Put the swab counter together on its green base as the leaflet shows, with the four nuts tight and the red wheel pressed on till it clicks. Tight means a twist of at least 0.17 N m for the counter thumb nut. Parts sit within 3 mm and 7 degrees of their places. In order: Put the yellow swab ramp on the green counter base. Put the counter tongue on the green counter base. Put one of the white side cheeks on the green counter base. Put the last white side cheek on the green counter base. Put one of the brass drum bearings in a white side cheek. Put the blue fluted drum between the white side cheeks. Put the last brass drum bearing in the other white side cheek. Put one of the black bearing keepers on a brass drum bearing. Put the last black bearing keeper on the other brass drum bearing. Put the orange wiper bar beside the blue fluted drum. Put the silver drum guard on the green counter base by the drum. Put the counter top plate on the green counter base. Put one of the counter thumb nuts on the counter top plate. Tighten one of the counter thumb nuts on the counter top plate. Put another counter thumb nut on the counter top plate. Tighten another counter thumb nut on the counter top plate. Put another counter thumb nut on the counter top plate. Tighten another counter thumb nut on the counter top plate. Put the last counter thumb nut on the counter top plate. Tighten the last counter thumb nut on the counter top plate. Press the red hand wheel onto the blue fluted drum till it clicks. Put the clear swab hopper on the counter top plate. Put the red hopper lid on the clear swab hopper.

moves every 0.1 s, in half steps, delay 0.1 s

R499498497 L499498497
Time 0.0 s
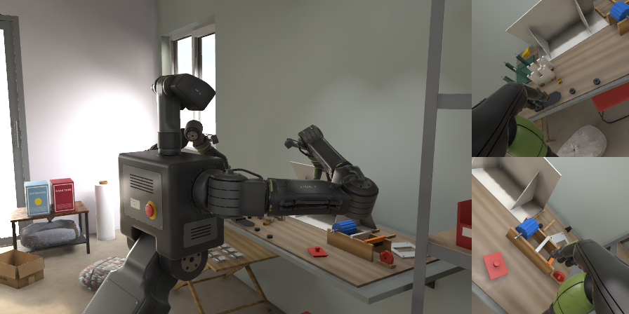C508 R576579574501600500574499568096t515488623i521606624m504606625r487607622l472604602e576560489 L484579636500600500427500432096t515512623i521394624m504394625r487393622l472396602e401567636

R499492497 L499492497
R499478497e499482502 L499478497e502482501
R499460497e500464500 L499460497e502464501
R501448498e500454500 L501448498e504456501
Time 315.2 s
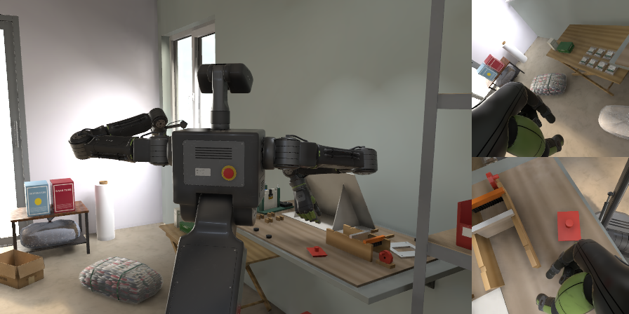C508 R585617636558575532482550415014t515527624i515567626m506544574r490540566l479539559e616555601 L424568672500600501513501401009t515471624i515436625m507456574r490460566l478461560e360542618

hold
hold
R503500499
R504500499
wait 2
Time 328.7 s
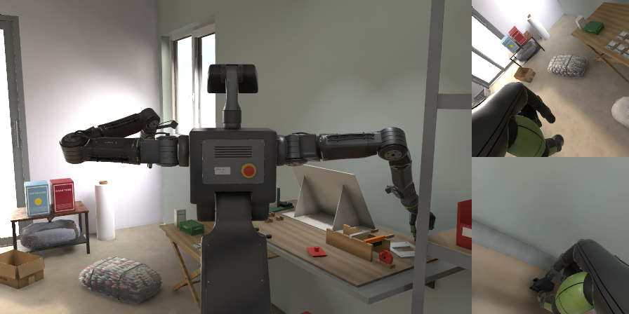C508 R684633631500600501595500530006t515531624i515562625m506544575r490540566l478539559e629536574 L411568658499600501539501408009t515471624i515436625m507456574r490460566l478461560e363542590

Rt500504500i501495500
Rt500504500i501495500
Rt500502499i500497499
R497498501t501506497i501494497m500500498r500500498l501500499
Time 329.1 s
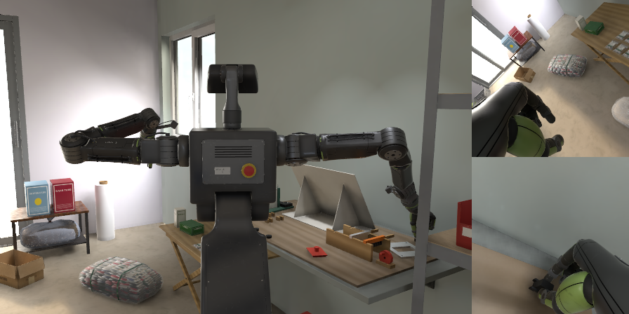C508 R684633630500600501595500530001t515535625i516558626m506544575r490540566l478539559e629536574 L411568658499600501539501408009t515471624i515436625m507456574r490460566l478461560e363542590

Rt501510496i501490496m500500497r500500497l501500497
Ri501491497
Rm500500497r500500497
Rt501509498m500500497r500500497l501500498
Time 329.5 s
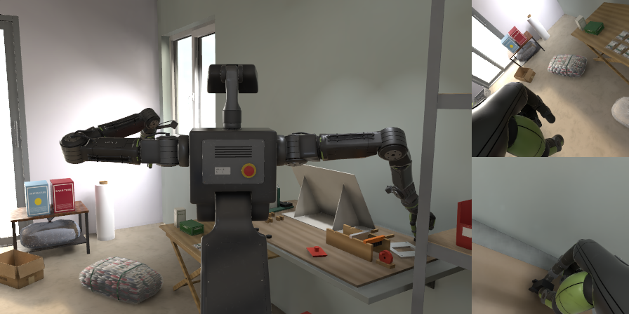C508 R684633630500600501595500530000t515536624i516557625m506544572r490540563l479539557e629536574 L411568658499600501539501408009t515471624i515436625m507456574r490460566l478461560e363542590

Rm500500497l501501498
Rm500500497r500500497l500501498
Rm500500497l500500498
Rm500500497r500501497l500500498
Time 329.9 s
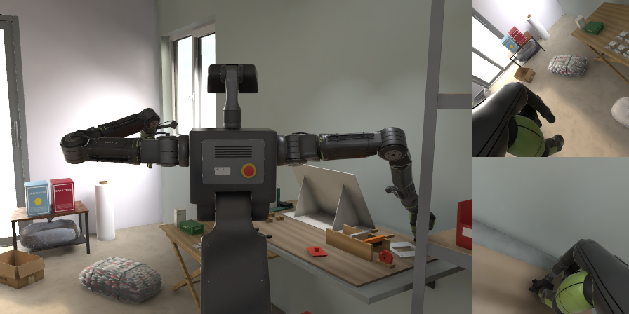C508 R684633631500600501595500530000t515536624i516557625m506544569r490540560l479540555e629536574 L411568658499600501539501408009t515471624i515436625m507456574r490460566l478461560e363542590

hold
R497498501m500500497l500501498
R495498502m500500497r499501498
hold
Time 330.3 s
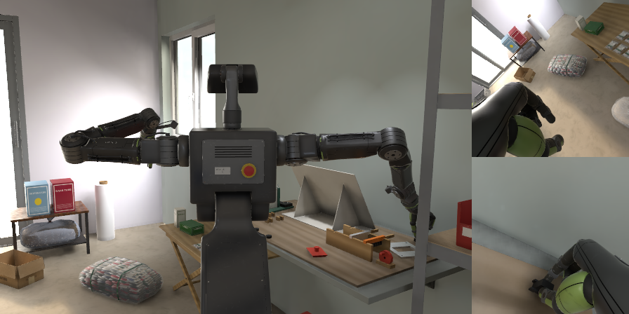C508 R684633631500600501595500530000t515536624i516557625m507544565r490541558l479540552e629536574 L411568658499600501539501408009t515471624i515436625m507456574r490460566l478461560e363542590

hold
Rm500501499r500502499l500501499
hold
R500494500
R500488500
R498484499
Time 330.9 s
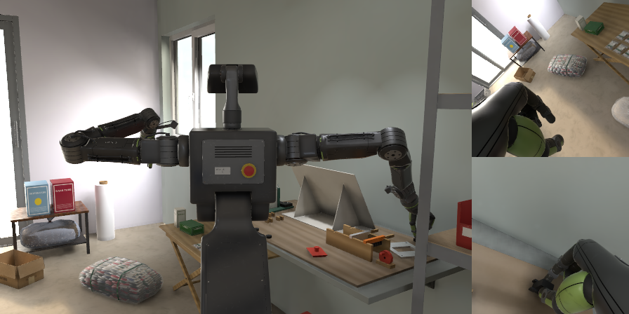C508 R684633631500600501595500530000t515536624i516557625m507545563r490543556l478542551e629536574 L411568658499600501539501408009t515471624i515436625m507456574r490460566l478461560e363542590

R497484501
R497486501
hold
hold
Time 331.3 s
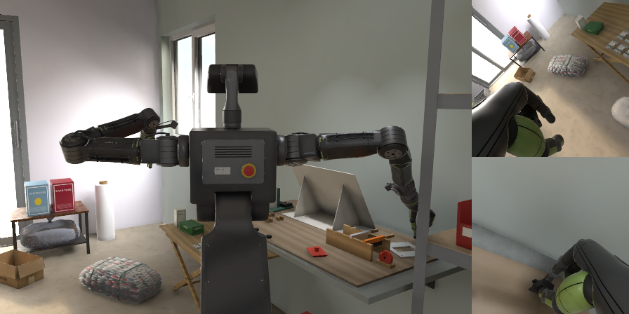C508 R684630631500600501595500530000t515536624i516557625m507545563r490543556l478542551e628535573 L411568658499600501539501408009t515471624i515436625m507456574r490460566l478461560e363542590

hold
R489486517501492498500
R479470535501482496500
R464450557503470492500
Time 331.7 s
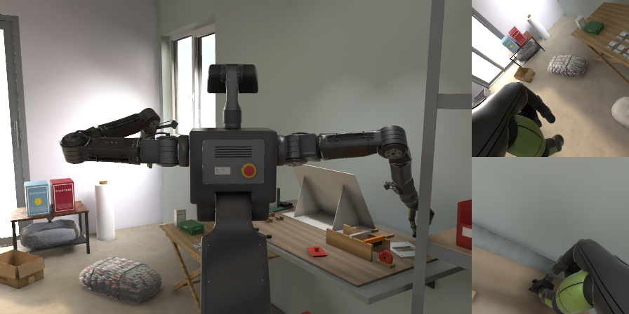C508 R682628633500600501594499534000t515536624i516557625m507545563r490543556l478542551e628535573 L411568658499600501539501408009t515471624i515436625m507456574r490460566l478461560e363542590

R455434573503458491500
R448426585503452491500
R446424591505450491500
R445422593505450491500
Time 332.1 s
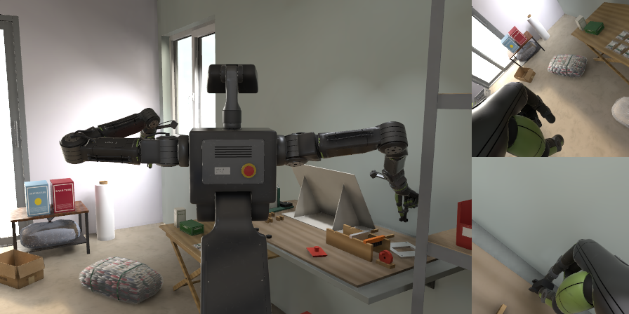C508 R673615649506600504579493561000t515536624i516557625m507545563r490543556l478542551e627531571 L411568658499600501539501408009t515471624i515436625m507456574r490460566l478461560e363542590

R446420591506450489500e500490511
R445422593506450489500e503496516
R446422591507448492500e506502524
R448422592505448491500
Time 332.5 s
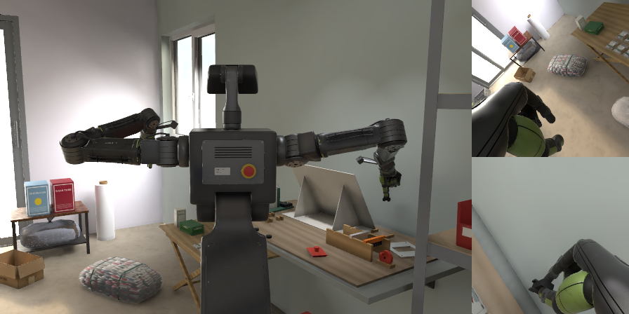C508 R662598669511599511550485585000t515536624i516557625m507545563r490543556l478542551e627529574 L411568658499600501539501408009t515471624i515436625m507456574r490460566l478461560e363542590

R448420592506450489500
R446422591506450489500
R449422590506450489500
R451426584506452489500
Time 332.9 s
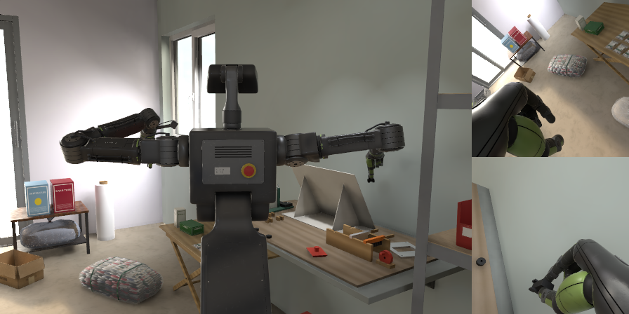C508 R652582689512598519514480597000t515536624i516557625m507545563r490543556l478542551e630532582 L411568658499600501539501408009t515471624i515436625m507456574r490460566l478461560e363542590

R456434575505458491500
R467452556505468493500
R479468535503480497500
R488482515503490499500
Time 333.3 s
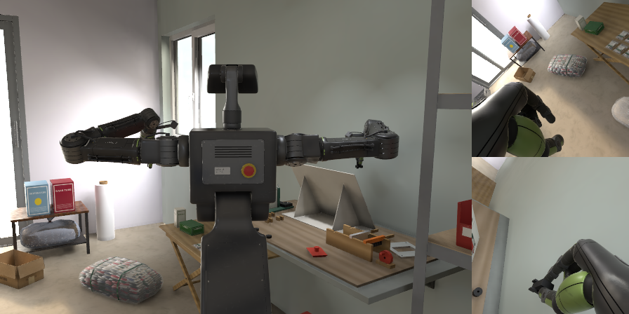C508 R644570704511596525486477596000t515536624i516557625m507545563r490543556l478542551e631540596 L411568659499600501539501408009t515471624i515436625m507456574r490460566l478461560e363542590

hold
hold
hold
hold
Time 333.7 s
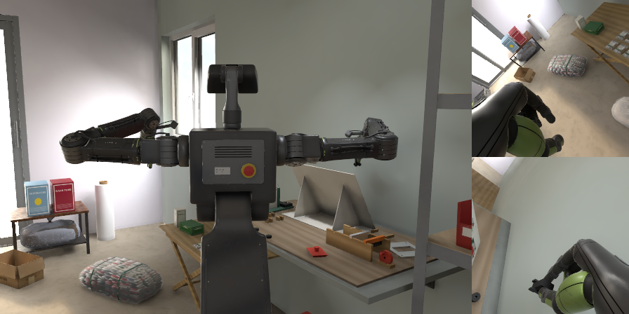C508 R643568705510596526483476596000t515536624i516557625m507545563r490543556l478542551e631541598 L411568659499600501539501408009t515471624i515436625m507456574r490460566l478461560e363542590

hold
hold
R501498498
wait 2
R498498499
hold
B501502503
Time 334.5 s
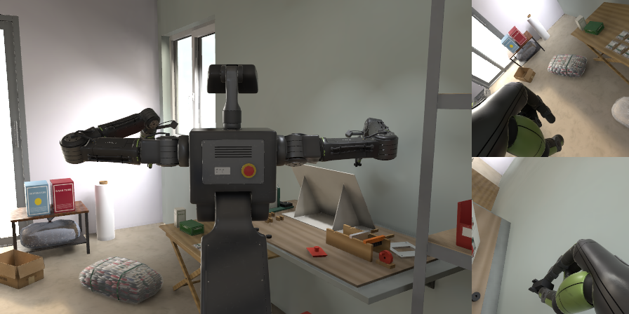C508 R643569705510596526483476596000t515536624i516557625m507545563r490543556l478542551e631541598 L411568659499600501539501408009t515471624i515436625m507456574r490460566l478461560e363542590

B502507514
B505514529
R491496501499500497500 B507521544
B509527556
